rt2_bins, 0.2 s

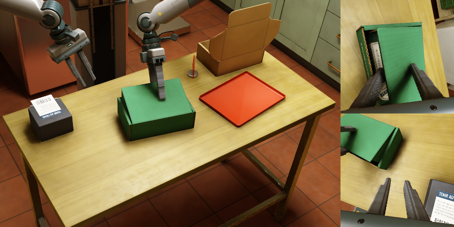R 512 -232 177, 19 33 -92, 25 -93 -29, 30. L 581 9 98, 53 -3 -85, 85 -5 53, 62. Base. Camera 1762 -540 1148, -67 34 -66, 41 91 6

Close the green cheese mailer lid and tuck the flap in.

0 121 120 126 141 130 124 196 127 129 129 129 141 128 134 128 128 128
